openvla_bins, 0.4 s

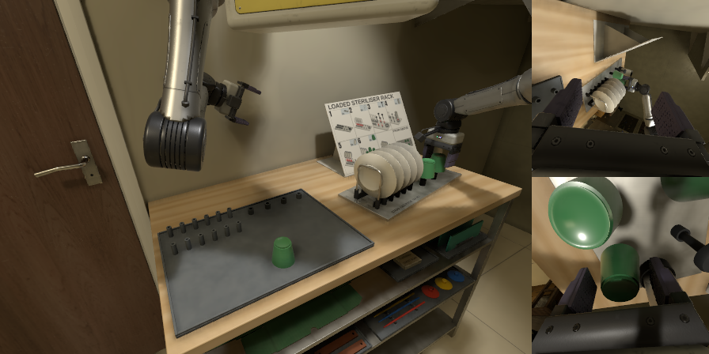R 610 -63 907, 5 89 45, -40 -40 83, 72. L -54 -230 836, 78 15 61, 39 -88 -29, 94. Base. Camera 474, -6 -89 -45

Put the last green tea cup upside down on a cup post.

122 105 114 128 128 128 196 128 128 128 128 128 128 255 128 128 128
